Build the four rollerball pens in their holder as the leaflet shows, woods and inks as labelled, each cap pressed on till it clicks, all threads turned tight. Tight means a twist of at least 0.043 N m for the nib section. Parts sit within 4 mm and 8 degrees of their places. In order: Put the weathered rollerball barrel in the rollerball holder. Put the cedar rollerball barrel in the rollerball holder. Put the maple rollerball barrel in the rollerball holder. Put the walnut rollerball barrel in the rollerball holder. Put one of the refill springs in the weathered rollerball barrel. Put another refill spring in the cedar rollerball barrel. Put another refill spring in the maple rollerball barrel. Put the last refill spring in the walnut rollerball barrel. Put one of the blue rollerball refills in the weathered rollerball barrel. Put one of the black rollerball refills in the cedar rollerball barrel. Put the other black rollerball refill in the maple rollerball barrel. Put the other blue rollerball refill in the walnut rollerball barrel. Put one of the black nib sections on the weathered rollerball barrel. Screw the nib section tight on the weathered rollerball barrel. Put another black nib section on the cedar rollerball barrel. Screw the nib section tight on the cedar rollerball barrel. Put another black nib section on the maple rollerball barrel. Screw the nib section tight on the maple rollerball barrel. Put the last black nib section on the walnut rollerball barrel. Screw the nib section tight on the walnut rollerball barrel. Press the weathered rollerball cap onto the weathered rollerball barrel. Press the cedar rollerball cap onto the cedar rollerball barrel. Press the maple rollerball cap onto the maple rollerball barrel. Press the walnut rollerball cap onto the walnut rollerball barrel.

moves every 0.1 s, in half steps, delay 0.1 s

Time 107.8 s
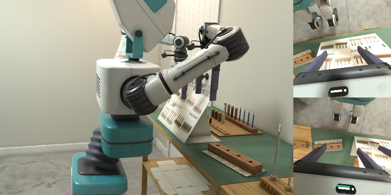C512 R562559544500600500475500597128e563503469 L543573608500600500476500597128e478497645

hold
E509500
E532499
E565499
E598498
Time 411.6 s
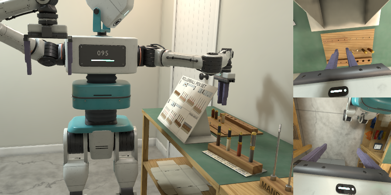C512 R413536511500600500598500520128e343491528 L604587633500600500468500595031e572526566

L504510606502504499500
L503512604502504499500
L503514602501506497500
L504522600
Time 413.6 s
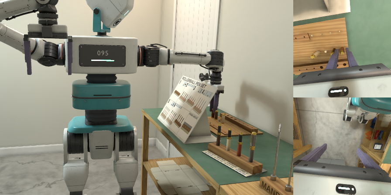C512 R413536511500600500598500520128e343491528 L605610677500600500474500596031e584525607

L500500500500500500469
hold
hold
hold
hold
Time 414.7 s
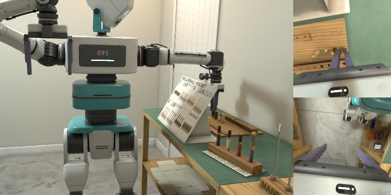C512 R413536511500600500598500520128e343491528 L605606677500600500473500596016e584525606

L497406480
L496406457
L495418434
L494440413498498501500
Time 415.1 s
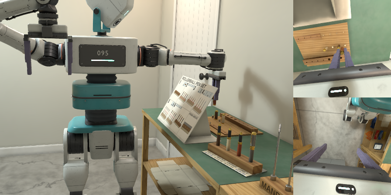C512 R413536511500600500598500520128e343491528 L605587670500600501473499596016e584525599

L492462399498494501500
L491478391499494503500
L492486389499494503500e465484402
L492490389e459474404
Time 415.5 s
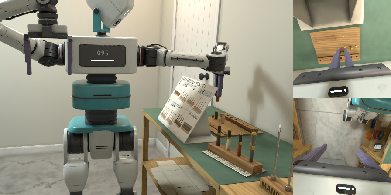C512 R413536511500600500598500520128e343491528 L603579648500600501470499595016e579526580

L490492389498496501500e447466406
L490492389498496501500e444474415
L492490389498496501500e441492423
L493490391501496502500e436502429
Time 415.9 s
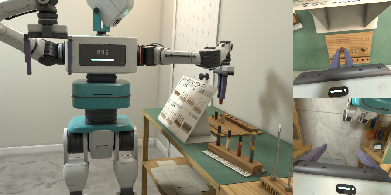C512 R413536511500600500598500520128e343490528 L602577626501600500467500595016e568520559

L491492391499496503500e429482431
L490490389498496501500e428470442
L491490391498496501500e428482448
L491490391500496500500
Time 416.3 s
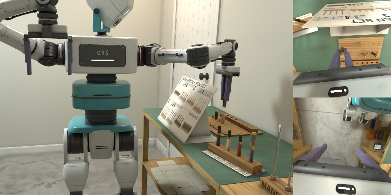C512 R413537511500600500598500520128e343491528 L600575602500600500464500593016e552517544

L493492391498496501500
L493492391498496501500
L493490391498496501500
L493490391498496501500
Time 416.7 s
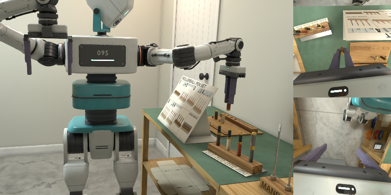C512 R413536511500600500598500520128e343491528 L598573575500600501461499592016e537518535

L493490391498496501500
L493490391499496498500
L493490391499496498500
L490492389498496501500
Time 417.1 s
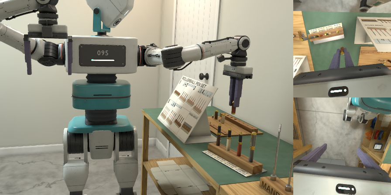C512 R413536511500600500598500520128e343491528 L596571554500600501458499591016e526518531

L491492391498494501500e480488496
L493494391497494499500
L494498392497496499500
L495508415
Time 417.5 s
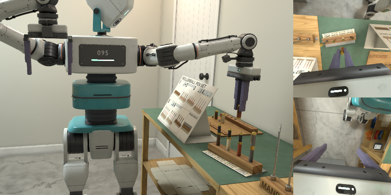C512 R413536511500600500598500520128e343491528 L595569529500600501455499589016e521517530

L496518444
L499520473
L501516491
L502510499
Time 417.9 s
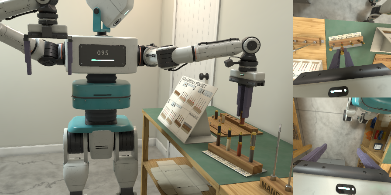C512 R413537511500600500598500520128e343491528 L593572516500600501454499589016e521518530

L501506502
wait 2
L500500500
hold
L500502500
L501514502
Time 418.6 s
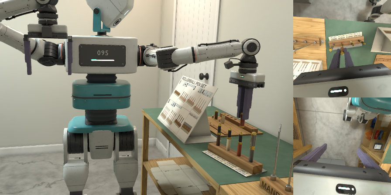C512 R413536511500600500598500520128e343491528 L594573516500600500454500589016e521519530

L503528501
L502534499
L502538499
L500542500
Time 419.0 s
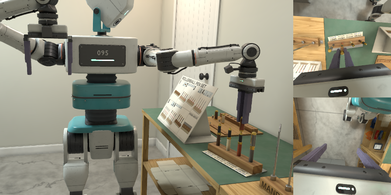C512 R413536511500600500598500520128e343491528 L594578516500600500454500589016e521522530

L500542500e496512499
L500532500e496506499
L500520500e500512500
L500516500e498512501
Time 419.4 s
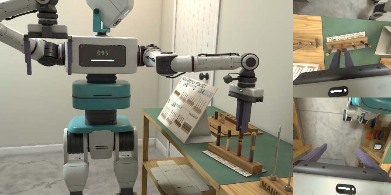C512 R413537511500600500598500520128e343491528 L594587516500600500454500589016e520525530

L500514500
L498514501
hold
hold
